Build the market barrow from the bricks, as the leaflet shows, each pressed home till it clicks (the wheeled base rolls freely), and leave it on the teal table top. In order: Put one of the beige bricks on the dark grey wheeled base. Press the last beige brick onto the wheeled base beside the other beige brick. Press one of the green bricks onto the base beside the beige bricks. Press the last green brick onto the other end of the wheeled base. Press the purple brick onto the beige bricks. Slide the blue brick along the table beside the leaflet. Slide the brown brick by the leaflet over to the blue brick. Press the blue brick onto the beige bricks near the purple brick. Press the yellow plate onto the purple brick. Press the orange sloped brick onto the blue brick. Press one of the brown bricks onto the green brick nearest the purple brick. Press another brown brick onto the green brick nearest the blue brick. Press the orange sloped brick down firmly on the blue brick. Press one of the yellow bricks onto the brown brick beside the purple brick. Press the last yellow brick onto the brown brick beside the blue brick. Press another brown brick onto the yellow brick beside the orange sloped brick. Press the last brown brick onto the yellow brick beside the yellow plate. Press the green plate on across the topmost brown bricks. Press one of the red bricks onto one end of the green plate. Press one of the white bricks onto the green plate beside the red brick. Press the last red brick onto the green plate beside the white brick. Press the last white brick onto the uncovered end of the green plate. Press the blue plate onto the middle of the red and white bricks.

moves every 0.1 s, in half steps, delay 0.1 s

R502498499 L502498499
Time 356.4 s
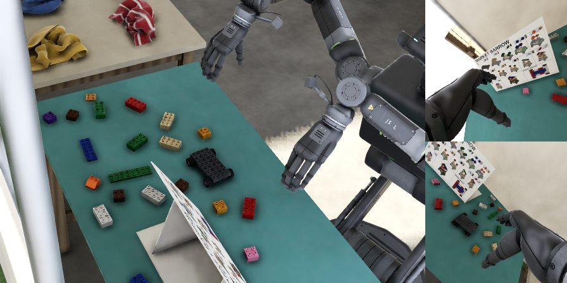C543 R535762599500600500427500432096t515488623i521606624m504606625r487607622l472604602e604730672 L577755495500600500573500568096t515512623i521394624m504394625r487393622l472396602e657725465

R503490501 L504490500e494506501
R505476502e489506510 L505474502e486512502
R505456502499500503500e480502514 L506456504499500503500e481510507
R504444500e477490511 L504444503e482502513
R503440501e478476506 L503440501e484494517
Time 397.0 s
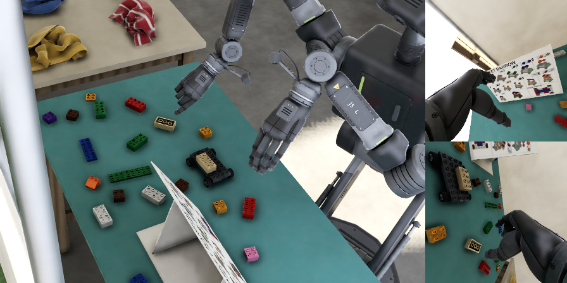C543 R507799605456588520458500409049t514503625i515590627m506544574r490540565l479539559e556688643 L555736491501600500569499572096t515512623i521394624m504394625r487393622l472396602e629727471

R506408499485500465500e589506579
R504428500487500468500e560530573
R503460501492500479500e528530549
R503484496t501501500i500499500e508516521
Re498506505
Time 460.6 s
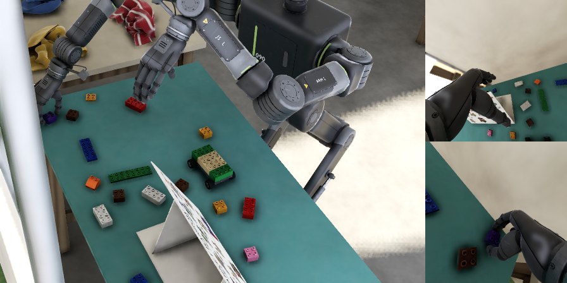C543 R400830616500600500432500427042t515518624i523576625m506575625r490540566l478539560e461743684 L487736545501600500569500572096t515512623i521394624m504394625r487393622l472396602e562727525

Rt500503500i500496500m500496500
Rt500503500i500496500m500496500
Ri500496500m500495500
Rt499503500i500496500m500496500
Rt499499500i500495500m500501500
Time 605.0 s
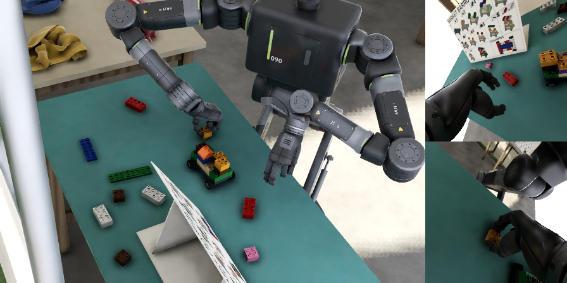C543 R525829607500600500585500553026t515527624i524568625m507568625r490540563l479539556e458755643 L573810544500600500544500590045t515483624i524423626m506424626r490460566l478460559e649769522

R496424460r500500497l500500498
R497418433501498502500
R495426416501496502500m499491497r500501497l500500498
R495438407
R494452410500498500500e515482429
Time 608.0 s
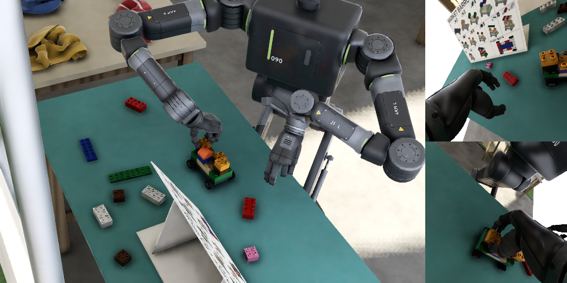C543 R522813576500600500583500556026t515526624i524568625m506568625r490542556l478542551e462749620 L573810544499600500544500590045t515483624i524423626m506424626r490460566l478460559e649769522

R496516502t504529489
Rt503522493i499489498m500490497
R499506503t501507498i500496499m500496499
R501498502t500499500i500501500m500501500
Rt500499500
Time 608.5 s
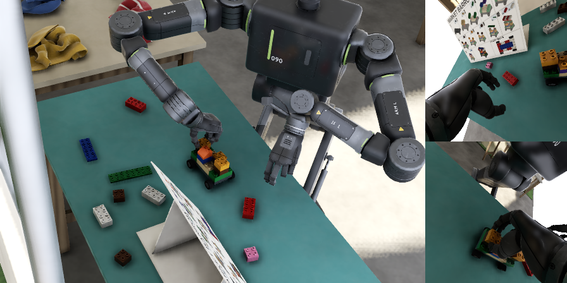C543 R522813576500600500583500556027t515525624i524568625m506568624r490543556l478542551e462749620 L573810544499600500544500590045t515483624i524423626m506424626r490460566l478460559e649769522

R500498500t500499500i500502500m500502500
Rt500498500i500502500m500502500
R503492501t500494500i500506500m500506500r500499501l500499501
R503478501i500506500m500506500r500500503l501497503e498484501
R497462499500504500500t500496501i500503501m500503501r500499504l500499504
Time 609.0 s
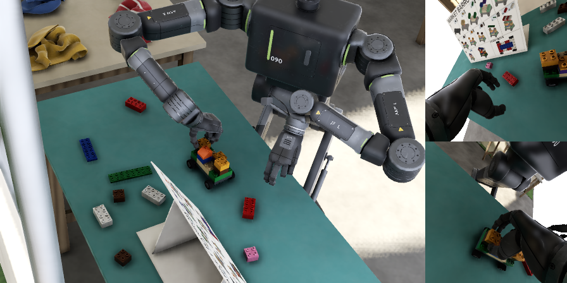C543 R522813576500600500583500556037t515521624i524573625m506573625r490542556l478541551e462749620 L573810544500600500544500590045t515483624i524423626m506424626r490460566l478460559e649769522

R478454486500520500500t500497501i500502501m500502501r500497505l501499503
R458458473500540500500i500501500r500498506l501500505
R442476461500558500500
R432498455500566500500r500501503l500500504e487494546
R427512453500570500500r500500502
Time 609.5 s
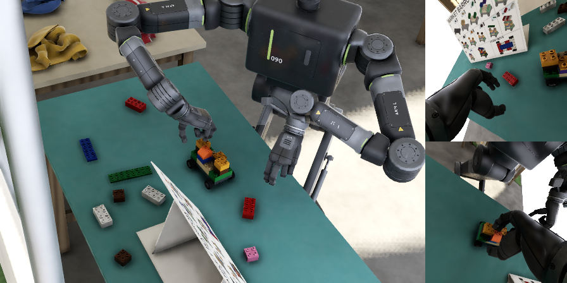C543 R513804570500600500596500529044t515517625i524577625m506576625r490540564l479539558e460745626 L573810544499600500544500590045t515483624i524423626m506424626r490460566l478460559e649768522

R428518452498570501500
R428520452498570501500
R428520452498570501500
R428520452498570501500e497500521
R428520452498570501500
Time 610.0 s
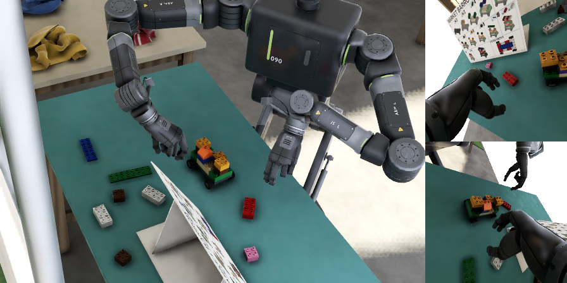C543 R495809558500600500595500469045t515517625i524577625m506576625r490540566l478539560e458746635 L573810544500600500544500590045t515483624i524423626m506424626r490460566l478460559e649769522

R430520451498568501500
R431522453498568501500
R430522451499570503500
R430520451499570503500e501494493
R435518453498564501500e501490484
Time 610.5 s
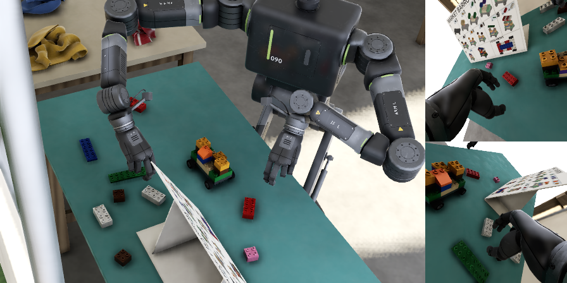C543 R476815546500600500561500421045t515517625i524577625m506576625r490540566l478539560e457747638 L573810544500600500544500590045t515483624i524423626m506424626r490460566l478460559e649768522

R440516458498560501500
R452514465498550501500
R465508473498538501500 L503498501500500500500
R481504484498522501500 L503498501
hold
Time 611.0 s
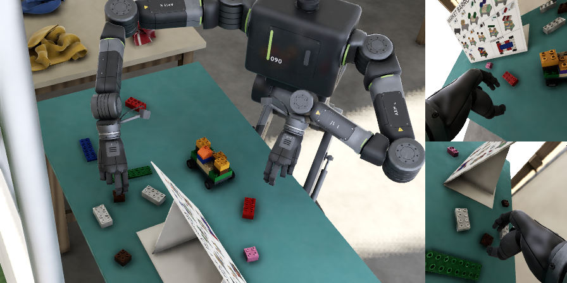C543 R463819537501600500522499402045t515517625i524577625m506576625r490540566l478539560e458746634 L573810544500600500544500590045t515483624i524423626m506424626r490460566l478460559e649769522

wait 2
R503496501
hold
R503496501501500502500
R503496501
R504496500
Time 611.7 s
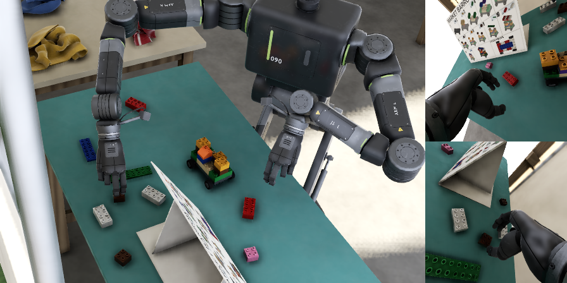C543 R463819536500600499520499402045t515517625i524577625m506576625r490540566l478539560e458745633 L573810544500600500544500590045t515483624i524423626m506424626r490460566l478460559e649769522

hold
hold
hold
R503512501
R503530501
R501542502
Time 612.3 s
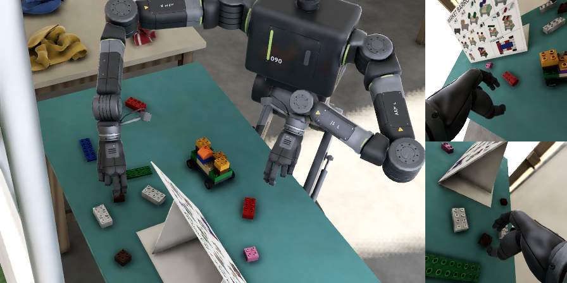C543 R463821536500600500520500402045t515517625i524577625m506576625r490540566l478539560e458745633 L573810544500600500544500590045t515483624i524423626m506424626r490460566l478460559e649769522

R503540501
R503530501500500500500
R503522501
hold
hold
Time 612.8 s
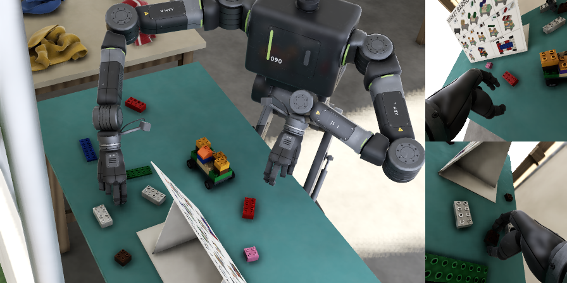C543 R463830536500600500520500402045t515517625i524577625m506576625r490540566l478539560e459750631 L573810544500600500544500590045t515483624i524423626m506424626r490460566l478460559e649769522

hold
Rt500506500i500496500m500495500
hold
Rt500505500i500496501m500495500
Rt500505500i500496501m500495500
Rt500505500i500495500m500495500
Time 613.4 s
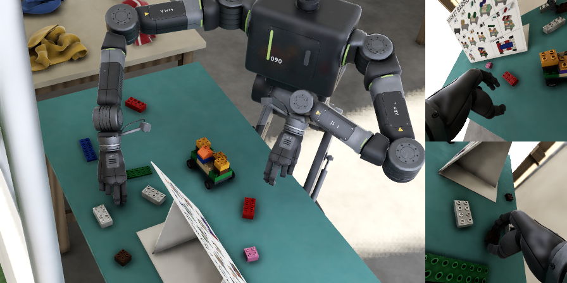C543 R463830536500600500520500402034t515523625i524572626m506571626r490540566l478539560e459750631 L573810544500600500544500590045t515483624i524423626m506424626r490460566l478460559e649769522

Rt500505500i500493500m500495500
Rt500500499i500493500m500499500
Rt500506499i499497499m500497499
Rt501515497i499495498m500494498r500500498l501500498
Rt502522494i499493497m500491496r500500497
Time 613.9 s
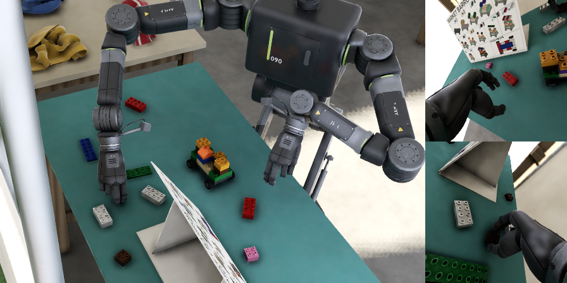C543 R463830536500600500520500402028t514524625i524567626m506568626r490540566l478539559e459750631 L573810544500600500544500590045t515483624i524423626m506424626r490460566l478460559e649769522

R504486503t503522493i499490497m500490496r500500497l501500497
R506466504500498500500t502522493i499489497m500489496r500500497e497480508
R525448515500496500500t502521494r500500497l501500498e494468520
R554438534500490500500m499489496r500500497l501500498e491464537
R579440553500486500500e491466551
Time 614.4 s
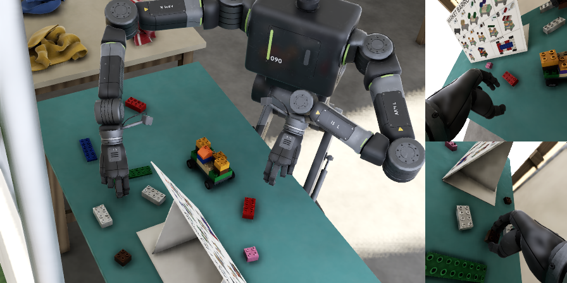C543 R466823538500600500522500402026t515526624i524568625m507568625r490540561l479539556e458747633 L573810544500600500544500590045t515483624i524423626m506424626r490460566l478460559e649768522

R589446561500484500500i498489497r500501497l500500498
R595454563500482500500
R597460564502480499500r500501497l500501498
R596462562502482499500
R597462564502482499500
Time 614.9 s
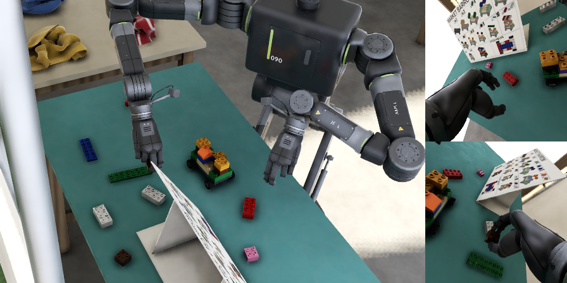C543 R488811553499600499536500407026t515526624i524568625m506567625r490541557l479540553e457741646 L573810544500600500544500590045t515483624i524423626m506424626r490460566l478460559e649768522

R597464564502482499500r500501499l500501499
R597462564502482499500e500490524
R594464562500482500500e500486518
R588466558500482500500r499501499l500501499
R577472550502484499500
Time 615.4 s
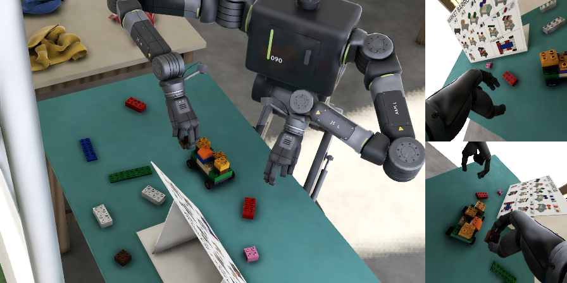C543 R511803569499600499550500413026t515526624i524568625m506567625r490542556l478541551e457739653 L573810544500600500544500590045t515483624i524423626m506424626r490460566l478460559e649768522

R562476541501488497500
R542484528501492497500
R520492515
hold
hold
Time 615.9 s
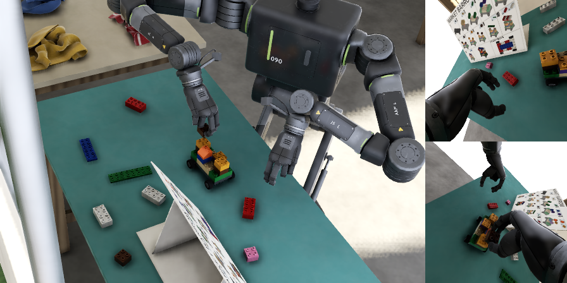C543 R522798577500600500556500417026t515526624i524568625m506567625r490543556l478542551e457738654 L573810544500600500544500590045t515483624i524423626m506424626r490460566l478460559e649769522

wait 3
R502500499
hold
hold
R502498499
hold
hold
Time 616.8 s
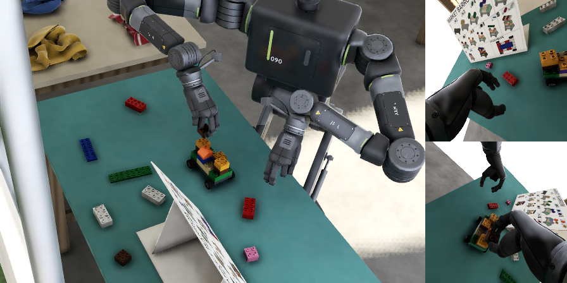C543 R522799576500600500556500417026t515526624i524568625m506567625r490543556l478542551e457738653 L573810544500600500544500590045t515483624i524423626m506424626r490460566l478460559e649769522

R502514499501498502500
R503530496
R503536496500498500500
R502530499
R500520500
R500514500
